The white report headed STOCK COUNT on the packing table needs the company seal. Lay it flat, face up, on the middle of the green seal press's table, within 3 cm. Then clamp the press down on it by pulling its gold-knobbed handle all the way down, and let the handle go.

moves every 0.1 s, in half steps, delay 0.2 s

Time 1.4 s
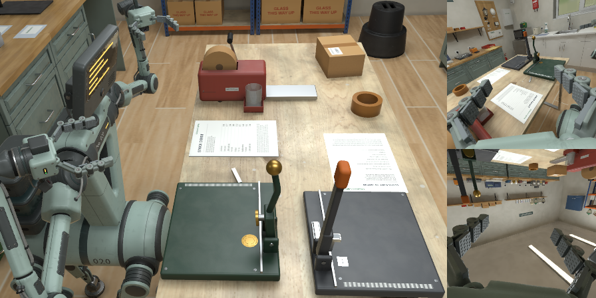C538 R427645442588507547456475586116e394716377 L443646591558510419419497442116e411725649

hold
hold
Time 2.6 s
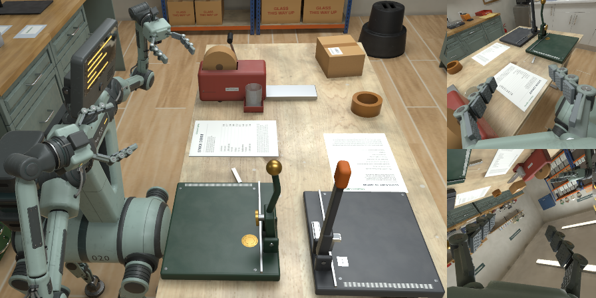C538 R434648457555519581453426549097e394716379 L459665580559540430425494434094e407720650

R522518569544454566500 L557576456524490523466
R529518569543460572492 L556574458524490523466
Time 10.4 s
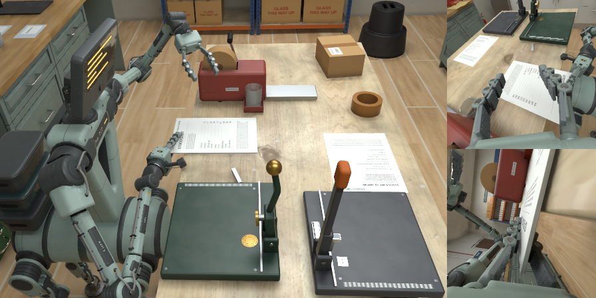C538 R451728554532500595499600500003e422754415 L477678577541550424412500452070e405712653

R517446515501510498500e544496537
R528438520500516496500e538512559
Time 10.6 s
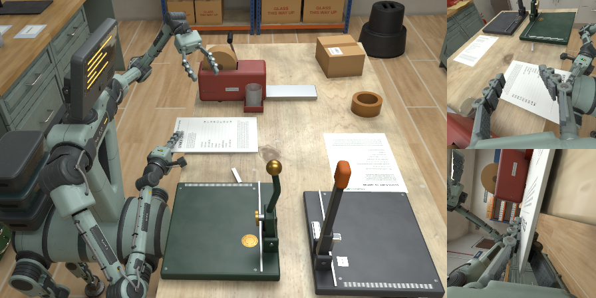C538 R452726554532501595499600500003e425751414 L477678577541550424412500452070e405712653

R536450522502522496500e523528576
R541474520501530498500e502544583
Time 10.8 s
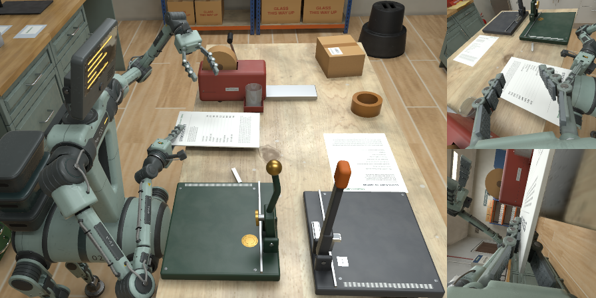C538 R454720556537501593499600500003e431751418 L477678577541550424412500452070e405712653

R543490516501536498500e482552587
R543494512501536498500e474546585
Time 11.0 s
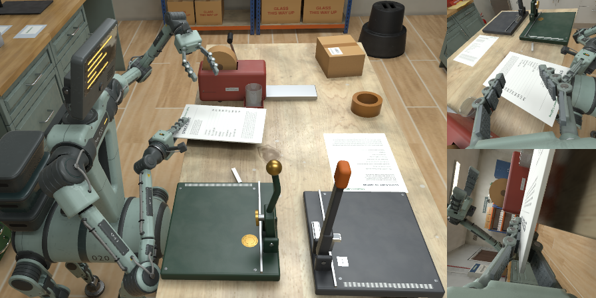C538 R458715558545500589500600500003e434753426 L477678577541550424412500452070e405712653

R541494507501534498500e473538578
R541496498501534498500e475530570
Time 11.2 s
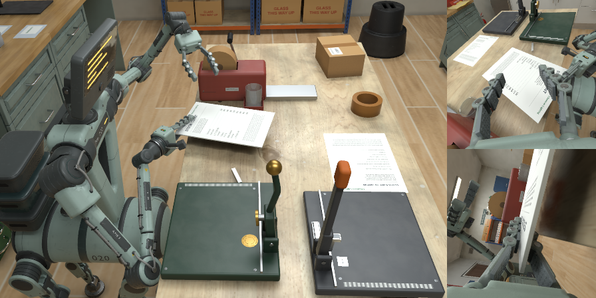C538 R463714560558500582500600500003e433759436 L477678577541550424412500452070e405712653

R538498490498534499500e474524563
R535500483498536499500e474520558
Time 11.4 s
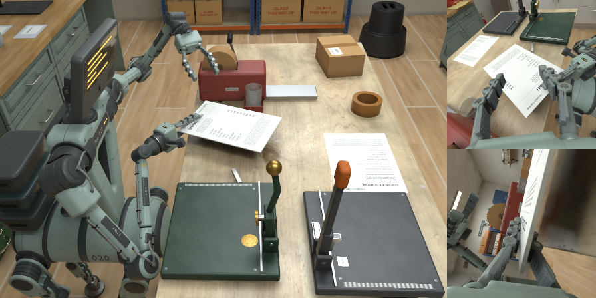C538 R468713561568500573500600501003e430763445 L477678577541550424412500452070e405712653

R532498480501536498500e476516553
R531498477501534498500
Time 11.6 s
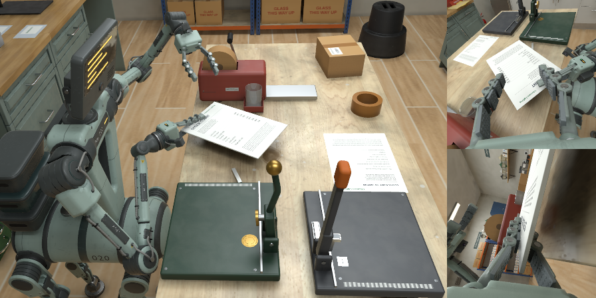C538 R472713559577500563500600500003e427766453 L477678577541550424412500452070e405712653

R530500475498534499500
R525500468498534499500e493502537
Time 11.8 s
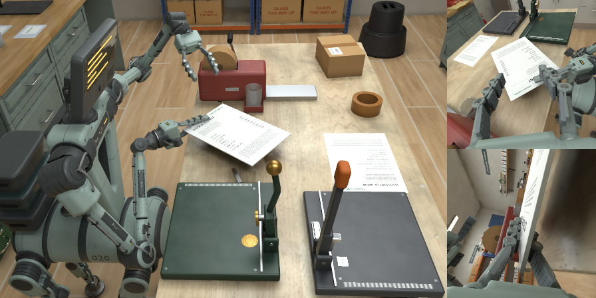C538 R476713557586500552500600501003e424768459 L477678577541550424412500452070e405712653

R520500459498534499500e515492520
R516498450498534499500e526486510
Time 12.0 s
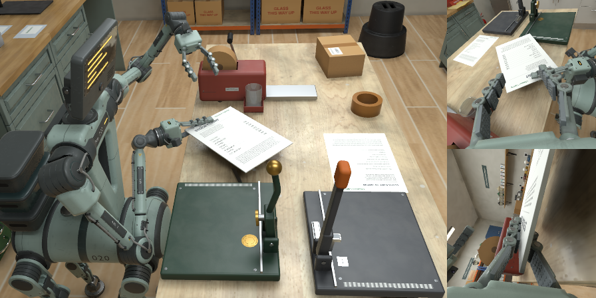C538 R479713553592500539500600500003e422769464 L477678577541550424412500452070e405712653

R511498445498534499500e521488508
R508498442500534500500e522488506
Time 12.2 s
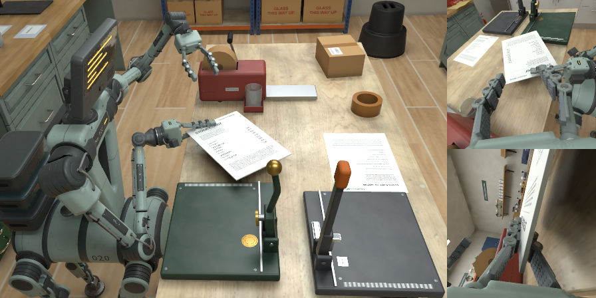C538 R481713548596500527500600500003e423769467 L477678577541550424412500452070e405712653

R506500436500536500500e515492505
R505500431498536499500e515492501
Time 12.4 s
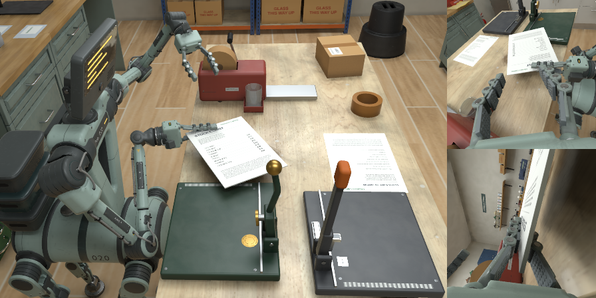C538 R482713542599500513500600501003e425767468 L477678577541550424412500452070e405712653

R501500425498534499500e510496494
R496498416498534499500e487508496
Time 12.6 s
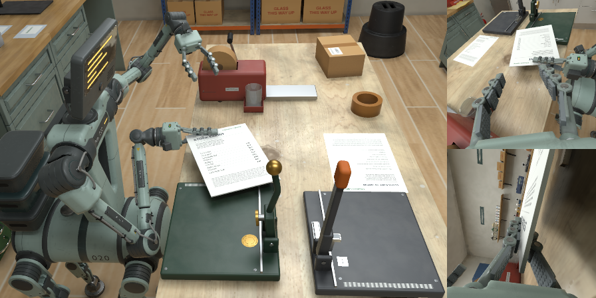C538 R483713535600500499500600501003e427767469 L477678577541550424412500452070e405712653

R492498412498534499500e477512493
R491500413499530502500e462518491
